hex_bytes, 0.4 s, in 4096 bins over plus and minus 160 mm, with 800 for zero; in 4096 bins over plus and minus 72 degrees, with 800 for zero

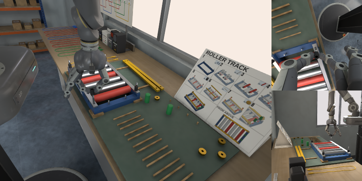R -150 399 548, -3 100 -1, -97 -4 -23, 11, tips 0 -19 175, 30 95 177, 0 15 178, -30 95 177. Base. Camera 1363, 5 58 81, 100 -8 0

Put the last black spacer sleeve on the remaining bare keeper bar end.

7FC7EC8437E18057FFFFF800800800800800800800800800800800800800800800
